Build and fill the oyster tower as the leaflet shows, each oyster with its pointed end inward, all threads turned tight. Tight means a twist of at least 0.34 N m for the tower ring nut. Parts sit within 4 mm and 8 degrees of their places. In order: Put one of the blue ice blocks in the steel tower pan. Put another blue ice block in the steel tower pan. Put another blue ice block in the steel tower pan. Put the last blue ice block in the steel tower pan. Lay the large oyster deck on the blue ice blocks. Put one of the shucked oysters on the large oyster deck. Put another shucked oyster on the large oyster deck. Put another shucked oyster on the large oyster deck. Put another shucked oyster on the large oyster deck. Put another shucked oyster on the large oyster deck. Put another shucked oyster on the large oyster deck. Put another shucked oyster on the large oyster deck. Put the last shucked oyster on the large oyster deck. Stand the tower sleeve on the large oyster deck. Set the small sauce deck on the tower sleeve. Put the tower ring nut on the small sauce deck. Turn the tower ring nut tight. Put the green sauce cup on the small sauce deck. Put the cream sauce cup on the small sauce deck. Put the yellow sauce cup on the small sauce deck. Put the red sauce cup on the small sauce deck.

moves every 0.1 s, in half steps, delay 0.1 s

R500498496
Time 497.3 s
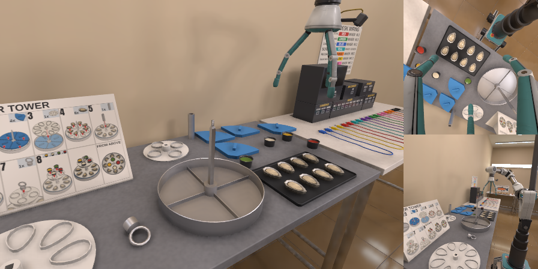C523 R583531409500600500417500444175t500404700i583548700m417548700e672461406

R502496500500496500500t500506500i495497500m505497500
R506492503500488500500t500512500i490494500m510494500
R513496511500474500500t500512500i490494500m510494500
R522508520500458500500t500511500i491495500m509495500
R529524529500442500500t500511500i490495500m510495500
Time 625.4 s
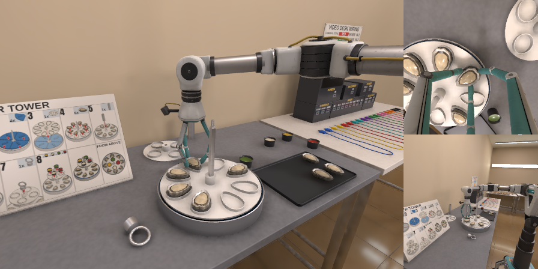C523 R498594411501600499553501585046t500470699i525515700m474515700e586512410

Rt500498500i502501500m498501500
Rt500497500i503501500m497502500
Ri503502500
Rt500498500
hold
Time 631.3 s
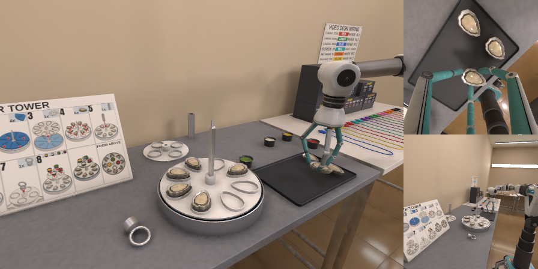C523 R601594409500600500573500432044t500472699i525514699m475514699e687509413

R416452444500410500500t500505499i491496498m509496498
R416456446500410500500
R418462446500412500500
R418464448500412500500m509495498e411484533
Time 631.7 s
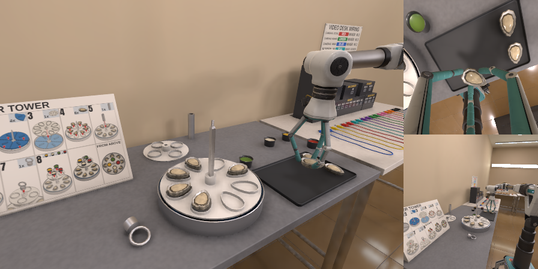C523 R588587401500600500596500473044t500472699i525514699m475514699e672507420

R421466450500410500500e408480527
R423468449500410500500
R423470449500410500500
R422474447500410502500
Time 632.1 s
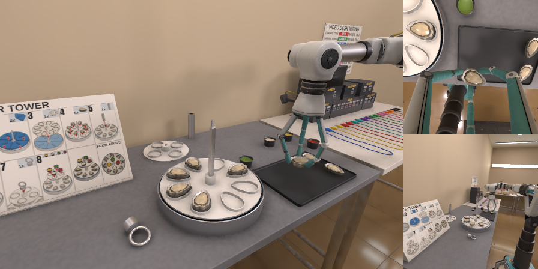C523 R576582394500600500598500521044t500472699i525514699m475514699e656503424

R420476448500410502500
R420478448500410500500
R420480448500412500500i492497498m509496498e404488504
R420482448500412500500e405486499
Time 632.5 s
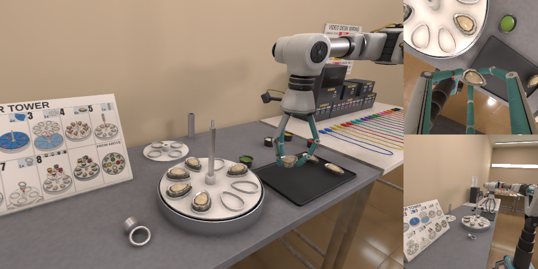C523 R564579386500600500577500563044t500472699i525514699m475514699e640502426

R418484448500410500500
R418486446500410502500
R414490444500410502500
R414496444500410502500
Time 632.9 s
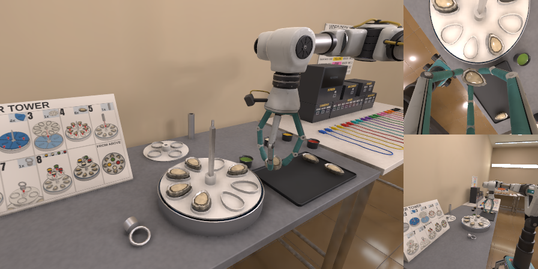C523 R551577378500600500540500592044t500472699i525514699m475514699e624500424

R410502441500410500500
R408508441500410500500
R408520441500414500500
R414532444500418502500e406518467
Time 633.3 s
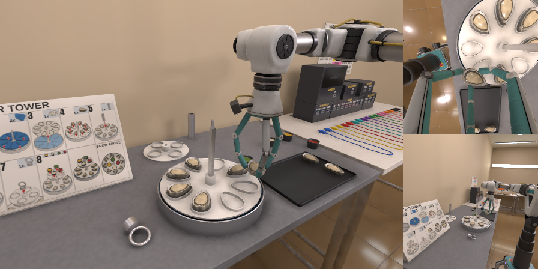C523 R537578370500600500493500600044t500472699i525514699m475514699e607502420

R433542456500432502500
R457544468500448502500
R476532482500468502500
R489520491
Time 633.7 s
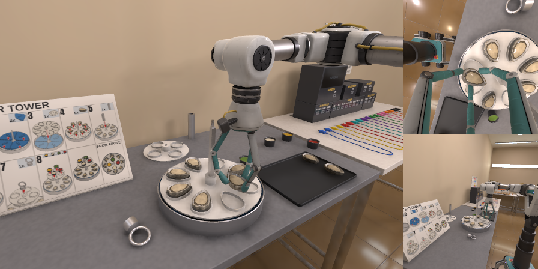C523 R527584363500600500459500591044t500472699i525514699m475514699e597505417

hold
R500504496500496500500
R500500496
hold
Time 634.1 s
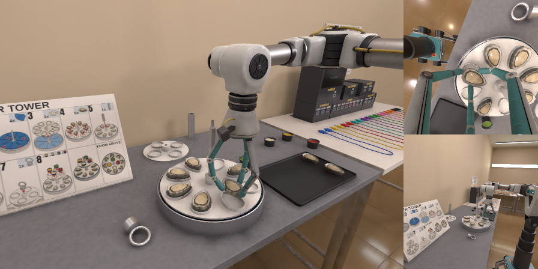C523 R526586363500600500454500589044t500472699i525514699m475514699e597505416

hold
hold
R502508496
R504518496
R504530496
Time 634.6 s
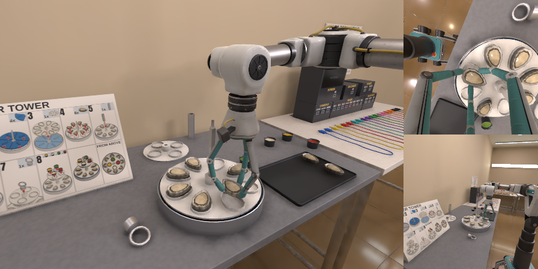C523 R526587363500600500454500589044t500472699i525514699m475514699e597506416

R502536498502500500500
R500534498
R500528498t500503499i493498498m507497498
R500518496t500501500i498499500m502499500
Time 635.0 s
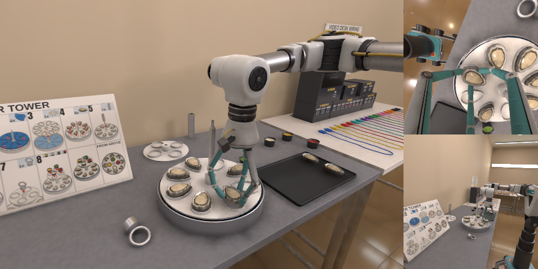C523 R527592363500600500454500589044t500472699i525514699m475514699e596509416

Rt500499500i501500500m499500500
Rt500499500i501501500m499501500
R500500498t500498500i502501500m499501500
Rt500497500i502501500m498501500
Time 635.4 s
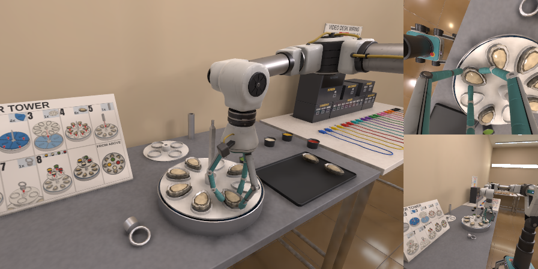C523 R527594363500600501454499589048t500470699i527515699m473515700e596510416

Rt500496500i503502500m497502500
hold
Rt500498500
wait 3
R502482496t500498501i501501500m499501500
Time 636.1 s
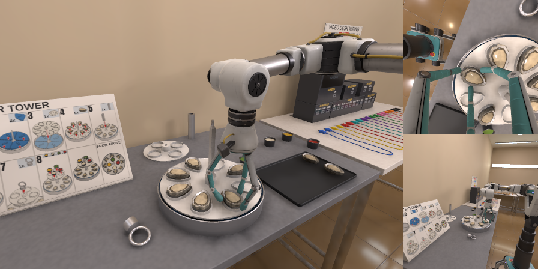C523 R527594363500600501454499589055t500466699i530517699m470517700e596510416

R504468500500502498500
R517458512500506500500t500499500
R535460529500512500500
R562466554500520500500
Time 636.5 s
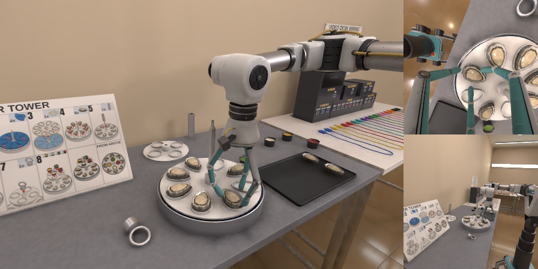C523 R529589365500600501456499590058t500465699i530518699m469518700e599507417

R586470576500528500500
R606476594500536500500e645488542
R617482603500540498500e658488536
R621488608500544498500e668494527
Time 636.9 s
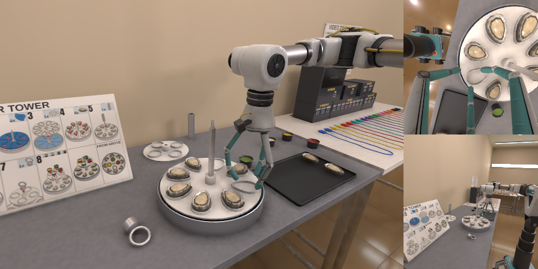C523 R543585378500600500471500596058t500465699i530518699m469518700e618505424

R623490608500548498500e668500515
R623492608500550498500e671504505
R623494608500552498500e668506493
R623498608500552498500e667506483
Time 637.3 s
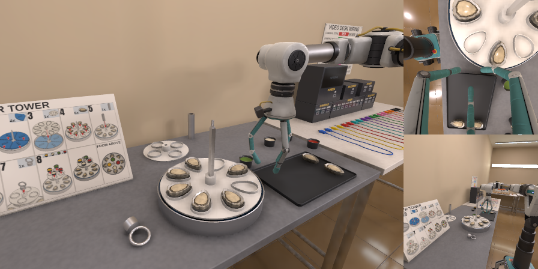C523 R561584395500600500497500600058t500465699i530518699m469518700e644505426

R624500610502552498500e662506474
R623502608502552498500e653510465
R623502608502552500500e642514456
R623506608500552500500e636514450
